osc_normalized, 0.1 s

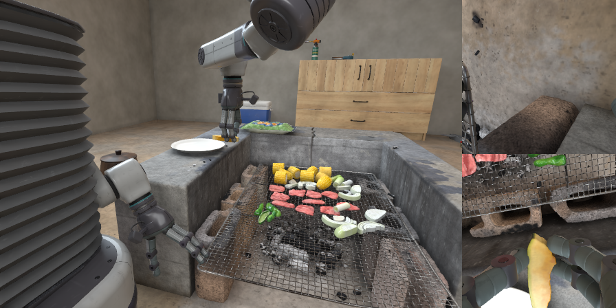R 596 -303 421, 0 -1 -100, -99 10 0, 16, tips 0 -16 145, 12 15 146, -12 18 147. L 286 -264 171, -1 -51 -86, 0 86 -51, 126, tips 0 75 146, 12 -74 147, -12 -74 147. Camera -190 -542 593, 92 29 -27, 30 -95 1

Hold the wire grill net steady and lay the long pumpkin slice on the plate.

[0.079, 0.113, -0.015, 0.000, 0.000, 0.000, 0.98, 0.000, 0.000, 0.000, 0.000, 0.000, 0.000, 0.000, 0.000, 0.000, 0.000, 0.000, 0.000, 0.000, 0.000, 0.000, -0.86, 0.000, 0.000, 0.000, 0.000, 0.000, 0.000, 0.000, 0.000, 0.000]
